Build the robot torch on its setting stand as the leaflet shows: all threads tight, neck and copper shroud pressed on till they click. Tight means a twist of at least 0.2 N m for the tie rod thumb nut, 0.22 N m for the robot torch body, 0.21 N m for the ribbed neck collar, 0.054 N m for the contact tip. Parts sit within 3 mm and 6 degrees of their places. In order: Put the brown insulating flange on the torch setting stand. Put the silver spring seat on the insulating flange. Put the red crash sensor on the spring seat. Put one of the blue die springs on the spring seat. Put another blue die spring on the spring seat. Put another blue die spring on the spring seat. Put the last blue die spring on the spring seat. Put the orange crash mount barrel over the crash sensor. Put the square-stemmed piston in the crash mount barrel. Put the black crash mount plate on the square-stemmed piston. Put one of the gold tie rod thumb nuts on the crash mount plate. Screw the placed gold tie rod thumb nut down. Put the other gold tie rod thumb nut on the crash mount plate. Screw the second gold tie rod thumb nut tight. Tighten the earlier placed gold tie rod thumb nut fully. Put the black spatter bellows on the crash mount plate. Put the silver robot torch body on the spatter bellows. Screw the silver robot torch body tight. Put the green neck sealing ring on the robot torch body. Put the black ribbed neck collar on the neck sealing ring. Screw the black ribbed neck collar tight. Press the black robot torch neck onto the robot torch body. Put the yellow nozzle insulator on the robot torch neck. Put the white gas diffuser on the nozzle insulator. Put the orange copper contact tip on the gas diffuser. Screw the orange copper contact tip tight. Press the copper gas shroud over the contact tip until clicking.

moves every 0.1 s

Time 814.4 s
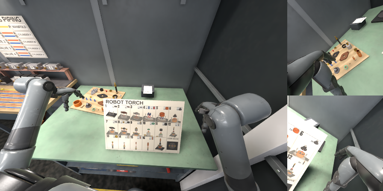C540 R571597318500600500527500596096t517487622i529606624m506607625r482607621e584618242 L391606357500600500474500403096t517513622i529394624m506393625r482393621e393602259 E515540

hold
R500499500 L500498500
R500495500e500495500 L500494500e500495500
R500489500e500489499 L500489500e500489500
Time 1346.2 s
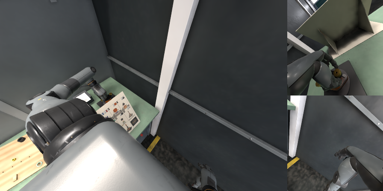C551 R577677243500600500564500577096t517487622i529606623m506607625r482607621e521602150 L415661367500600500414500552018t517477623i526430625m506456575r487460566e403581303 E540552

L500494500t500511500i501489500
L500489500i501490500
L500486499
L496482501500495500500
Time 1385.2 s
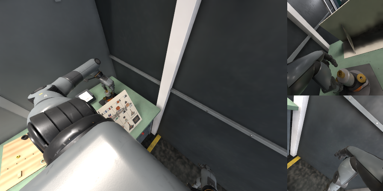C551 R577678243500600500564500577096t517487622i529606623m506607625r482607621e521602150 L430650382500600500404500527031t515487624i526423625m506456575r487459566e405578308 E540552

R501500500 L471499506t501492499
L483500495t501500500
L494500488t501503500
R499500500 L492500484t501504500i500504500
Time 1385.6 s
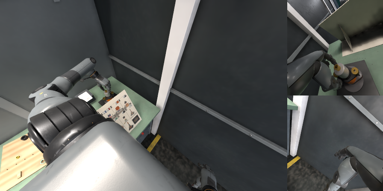C551 R577678243500600500564500577096t517487622i529606623m506607625r482607621e521602150 L423650382501600500404500526028t516482623i527419625m506456575r487459566e404577307 E540552

L488500486
L484500490i499507500
L496501492i499508499e493494494
L521501490i499510499e491495489
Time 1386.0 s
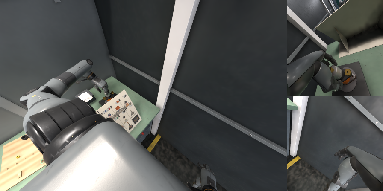C551 R577677243500600500564500577096t517487622i529606623m506607625r482607621e521602151 L419650377500600500404500526030t517484623i527421625m506456575r487459566e401575304 E540552

L529500494i499507499
R501500499 L518499504i500500501
L508499512i500497501
L507500515i500497500
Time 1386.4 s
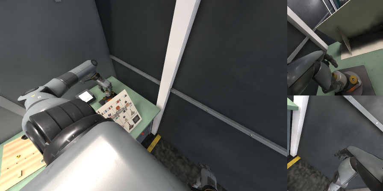C551 R577677243500600500564500577096t517487622i529606623m506607625r482607621e521602151 L427649378500600500404500526032t519489623i526425625m506456575r487459566e401576305 E540552

L511501514t498495500i500498500
L516500509t497493500
L505499507t498491500
L480499510t500489500
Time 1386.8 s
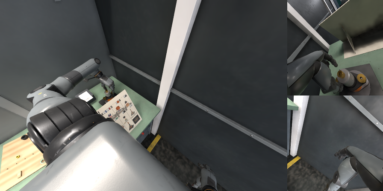C551 R577677243500600500564500577096t517487622i529606623m506607625r482607621e521602150 L430650382500600500404500526031t515487624i526423625m506456575r487459566e405577308 E540552

L471499506t501492500
L483500496t501500500
L493501488t501503500
L492501484
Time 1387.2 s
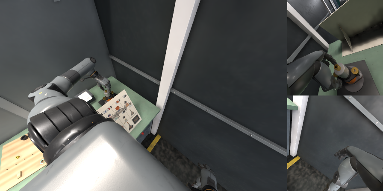C551 R577677243500600500564500577096t517487622i529606623m506607625r482607621e521602150 L422650382501600500404500526028t516482624i527419625m506456575r487459566e404577307 E540552

L488500486i499505499
L485500490t500501500i499507499
R499499501 L496500491i499509499
L520501490i499510499e492495489
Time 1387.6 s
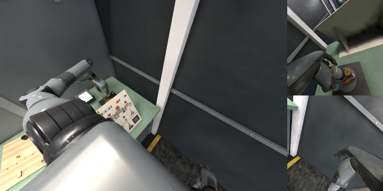C551 R577677243500600500564500577096t517487622i529606623m506607625r482607621e521602151 L419650377500600500404500526029t517484624i526421625m506456575r487459566e401576304 E540552

L529500494i499507499
R501501499 L518499504i500500501
L508499512i500497501
L507500515i500497501
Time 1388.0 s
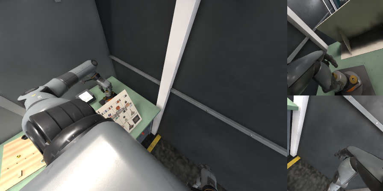C551 R577677243500600500564500577096t517487622i529606623m506607625r482607621e521602151 L427650378500600500403500526031t519488624i526425625m506456575r487459566e401576305 E540552

L511500514t498495500i500498500
R501500500 L516500509t498493500
L505499508t498492500
L481499510t500490500
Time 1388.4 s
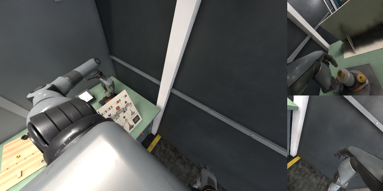C551 R577677243500600500564500577096t517487622i529606623m506607625r482607621e521602150 L430650382500600500404500526031t515488624i526423625m506456575r487459566e405577308 E540552

L472499506t501492499
L483500495t501499500
L493501488t501503500
R499500500 L492501484
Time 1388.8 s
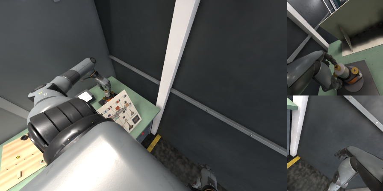C551 R577677243500600500564500577096t517487622i529606623m506607625r482607621e521602150 L423650382500600500404500526028t517482624i527419625m506456575r487459566e404576308 E540552

L488500486i499505500
L484500490t500501500i499507499
R499499501 L496501492i499508499e494495494
L521501490i499510499
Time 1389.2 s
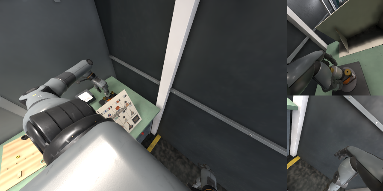C551 R577677243500600500564500577096t517487622i529606623m506607625r482607621e521602151 L419650377500600500404500526029t517484624i527420625m506456575r487459566e401575304 E540552

R500500501 L529500493
R501501499 L518499503i500501500
L508499512i500497501
L507500515
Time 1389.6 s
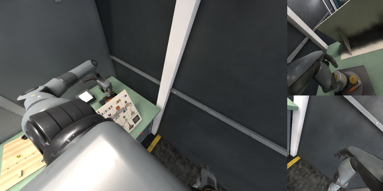C551 R577677243500600500564500577096t517487622i529606623m506607625r482607621e521602151 L427650378500600500403500526031t519489624i526425625m506456575r487459566e401576305 E540552

L511500514t498495499
R501500500 L516500510t497493500i500499500
L515500505t498491500
L509499500t500490500
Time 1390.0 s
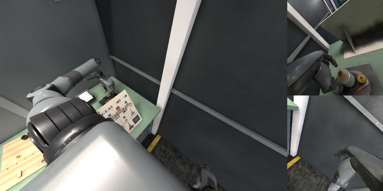C551 R577677243500600500564500577096t517487622i529606623m506607625r482607621e521602150 L432650382500600500404500526033t514490624i526423625m506456575r487459566e404577307 E540552

Lt502490499
R500500500 L500500498t503490499
L500500498t504491499
L500499498t505492500
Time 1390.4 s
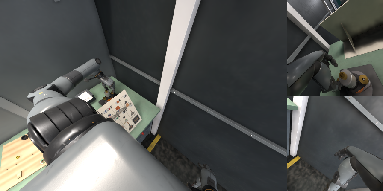C551 R577677243500600500564500577096t517487622i529606623m506607625r482607621e521602150 L432650382500600500404500527028t513484623i526423625m506456575r487459566e405577308 E540552

L492499500t506493500
L482499503
L483499502t506497500
L491500500t505500500
